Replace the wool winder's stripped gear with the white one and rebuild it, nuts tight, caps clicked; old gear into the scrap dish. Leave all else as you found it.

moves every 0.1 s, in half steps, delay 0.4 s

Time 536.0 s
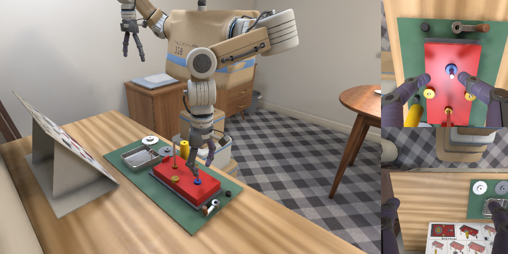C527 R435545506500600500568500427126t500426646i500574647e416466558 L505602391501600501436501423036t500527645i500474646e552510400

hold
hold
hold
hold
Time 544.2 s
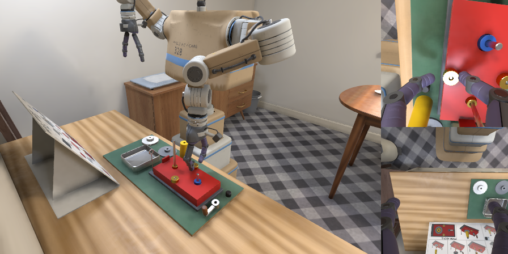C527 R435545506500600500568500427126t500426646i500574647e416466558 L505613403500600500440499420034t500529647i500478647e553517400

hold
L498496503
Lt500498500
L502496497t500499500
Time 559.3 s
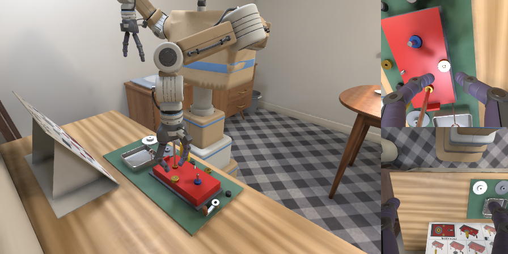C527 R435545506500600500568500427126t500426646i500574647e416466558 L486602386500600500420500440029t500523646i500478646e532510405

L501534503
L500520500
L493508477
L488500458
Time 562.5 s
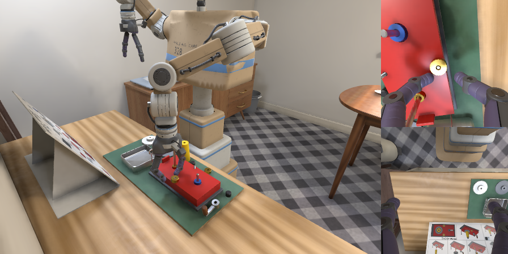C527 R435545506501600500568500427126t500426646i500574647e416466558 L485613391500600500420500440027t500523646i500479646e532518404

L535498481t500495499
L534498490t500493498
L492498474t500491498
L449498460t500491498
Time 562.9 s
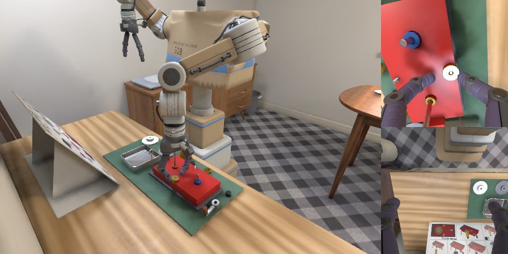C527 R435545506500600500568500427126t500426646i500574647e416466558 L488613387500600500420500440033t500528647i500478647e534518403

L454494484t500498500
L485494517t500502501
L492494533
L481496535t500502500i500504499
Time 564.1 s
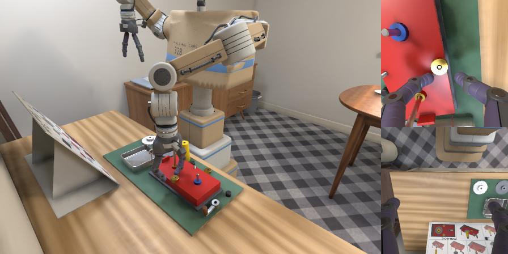C527 R435545506501600500568500427126t500426646i500574647e416466558 L485613391500600500420500440027t500523646i500479646e532519404

L535500481t500495499
L534500490t500493499
L494498475
L449498460t500491498
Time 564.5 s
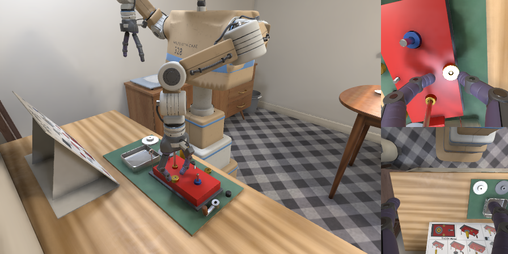C527 R435545506500600500568500427126t500426646i500574647e416466558 L488613387500600500420500440033t500527647i500478646e534519403

L455496482t500498499
L485494517t500502500
L492494533i500502500
L482496534i500504500
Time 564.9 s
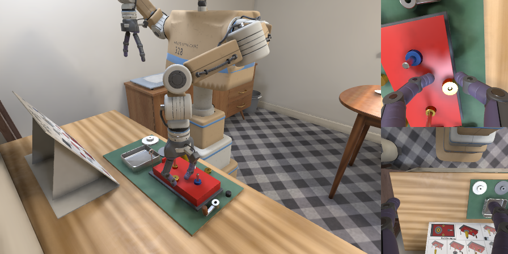C527 R436545506500600500569500427126t500426646i500574647e416466558 L486613381500600501420501440027t500521646i500478646e529520405

L468496522i500506499
L470496515i500508498
L512498531i500510498
L554496547i500511498
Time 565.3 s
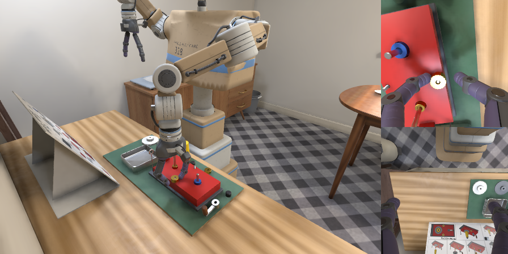C527 R436545506500600500569500427126t500426646i500574647e416466558 L484613385501600500420500440034t500522646i500472648e528520406

L545494523i500503499
L516496489i500498500
L512498472
L522498471
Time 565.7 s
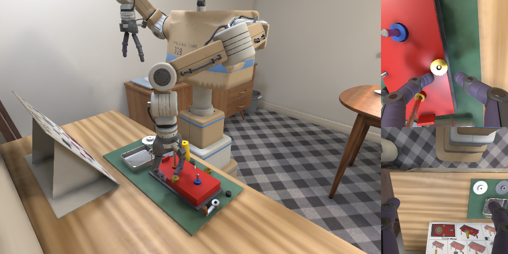C527 R435545506501600500568500427126t500426646i500574647e416466558 L485613391500600500420500440026t500523646i500480646e533519404

L534498483t500495499
L534498495t500493499
L499498502t500491498
L462498505t500490498
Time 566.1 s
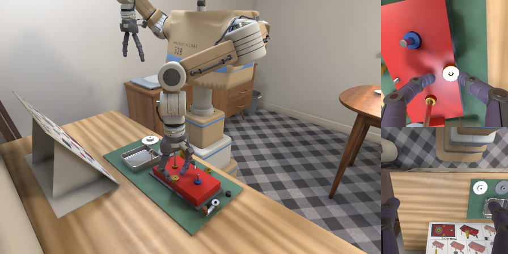C527 R435545506500600500568500427126t500426646i500574647e416466558 L488613387500600500420500440033t500528647i500478646e535519403

L463496508
L483496508t500495499
hold
hold
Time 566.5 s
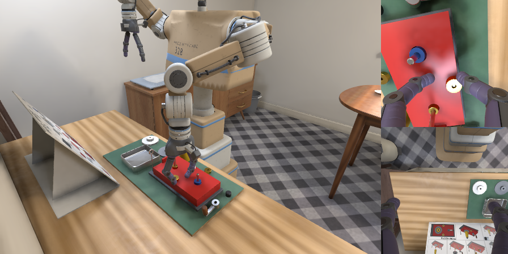C527 R436545506500600500569500427126t500426646i500574647e416466558 L488613385500600500420500440029t500523646i500478646e533520403

Lt500500499
Lt500501500
L497496486
L489496460t500501500
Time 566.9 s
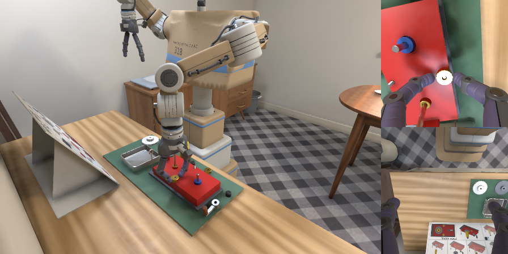C527 R435545506500600500568500427126t500426646i500574647e416466558 L486613386500600500420500440025t500520645i500478646e531520404

L489496468t500502500
L496496500499500502500t500502501
L497496524i500507499
L489496533i500508499
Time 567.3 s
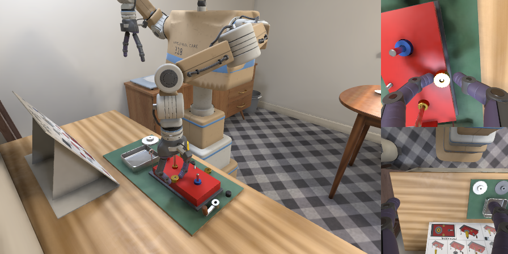C527 R435545506500600500568500427126t500426646i500574647e416466558 L485613382501600501420501440031t500521645i500473647e528521405

L475496529i500508499
L465496516i500510498
L488496521i500512498
L538496542i500514497e555486479
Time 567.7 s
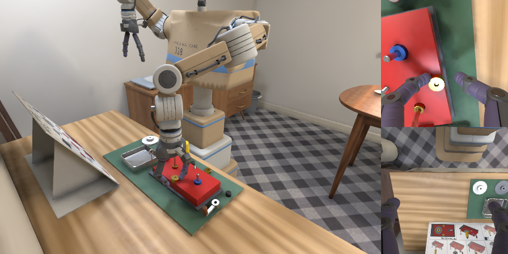C527 R436545506500600500569500427126t500426646i500574647e416466558 L484613384500600500420500440034t500523646i500472648e528520405

L556496539i500510498e563488473
L531496507i500499500
L510496480i500495501
L516498470t500496499i500494501
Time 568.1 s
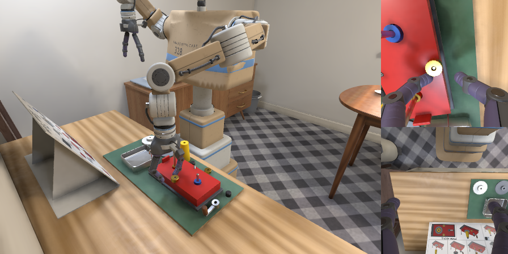C527 R435545506501600500568500427126t500426646i500574647e416466558 L484613389500600500420500440025t500523646i500481646e530520404

L528498477
L540498489t500495498
L516498486t500493498
L468500464t500491497
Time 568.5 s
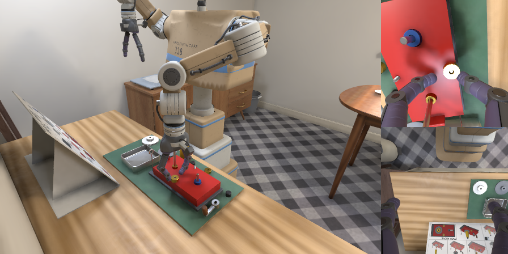C527 R435545506500600500568500427126t500426646i500574647e416466558 L487613388499600500420500440031t500527647i500479646e534519403

L445498467t500494498
L469494500t500500501
L493494526t500503501
L487496537t500503501
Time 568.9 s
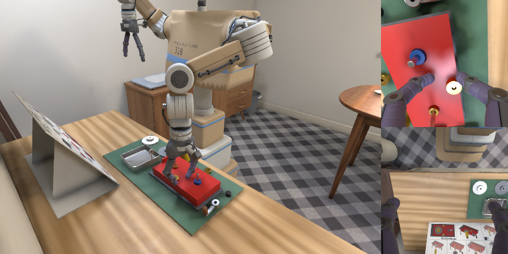C527 R436545506500600500569500427126t500426646i500574647e416466558 L488613382500600501420500440027t500521645i500478646e532520404

L475496529i500505499
L465496516i500507498
L488496521i500509498
L540498543i500512498
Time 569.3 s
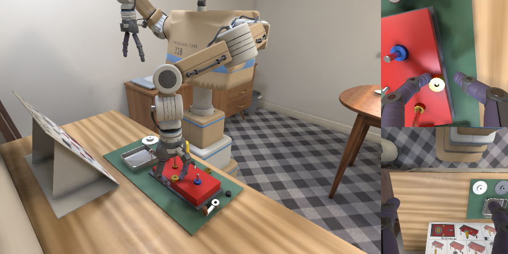C527 R436545506500600500569500427126t500426646i500574647e416466558 L484613384500600500420500440034t500522646i500472648e528520405

L556496539
L532494505i500501500
L511496481i500497501
L517498473
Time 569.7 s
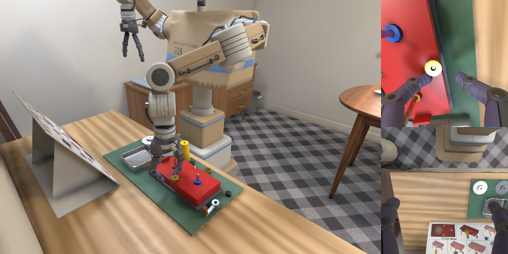C527 R435545506501600500568500427126t500426646i500574647e416466558 L483613390500600500420500440028t500523646i500478646e530520404

L528498477t500496499
L540498489t500494499
L516498486t500493499
L466500463t500491498
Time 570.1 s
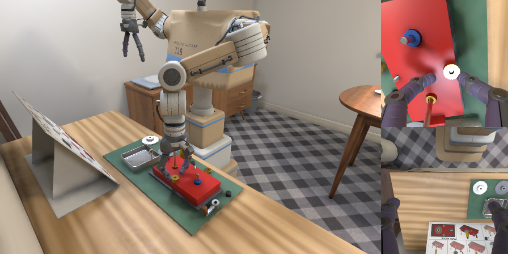C527 R435545506500600500568500427126t500426646i500574647e416466558 L487613388499600500420500441032t500527647i500479647e535520403

L447498468
L473496502t500501500
L492494525
L486494534i500503499
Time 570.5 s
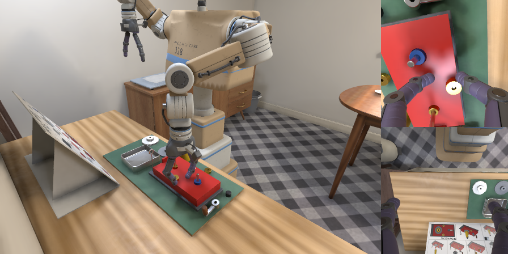C527 R436545506500600500569500427126t500426646i500574647e416466558 L488613382500600501420500440027t500522646i500478647e532521404

L475496529i500505498
L464496518t500501500i500507498
L489496522i500510498
L540496543i500512497
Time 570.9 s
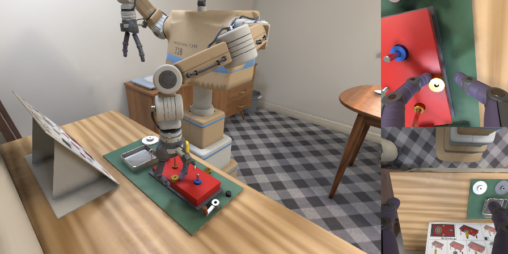C527 R436545506500600500569500427126t500426646i500574647e416466558 L484613384500600500420500440033t500522646i500472648e528521405

L554496538
L530496504i500499500
L511498478i500497501
L516498470t500496500
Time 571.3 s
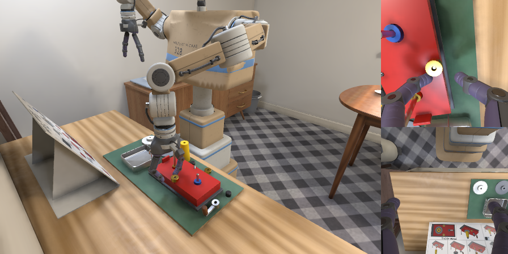C527 R435545506501600500568500427126t500426646i500574647e416466558 L484613390500600500420500440027t500523646i500479646e531521404

L528498477i500498501
L538498491t500494499
L516498486t500493498
L466500463t500491498
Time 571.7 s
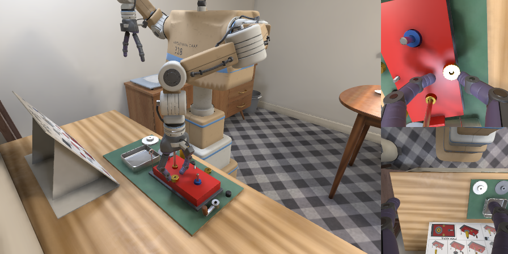C527 R435545506500600500568500427126t500426646i500574647e416466558 L487613388500600500420500440032t500527647i500479646e535521403

L445498467
L471494501t500501500
L492494528
L487496537
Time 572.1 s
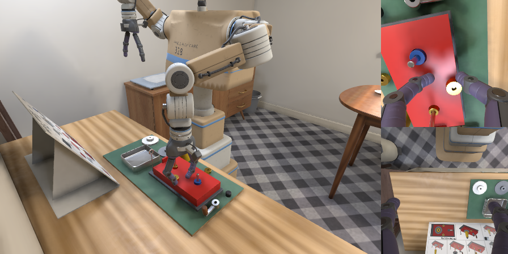C527 R436545506500600500569500427126t500426646i500574647e416466558 L488613382500600501420500440027t500521646i500478647e532521404

L473496528t500501500i500505499
L465496516
L490496520i500509498
L541498541i500511497e554490477
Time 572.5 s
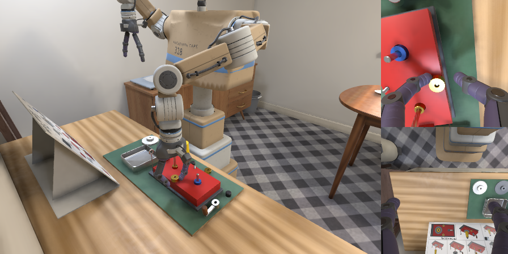C527 R436545506500600500569500427126t500426646i500574647e416466558 L484613384500600500420500440033t500522646i500472648e529522405

L559496538i500505499
L534494506i500499500
L510496480i500497501
L515500472
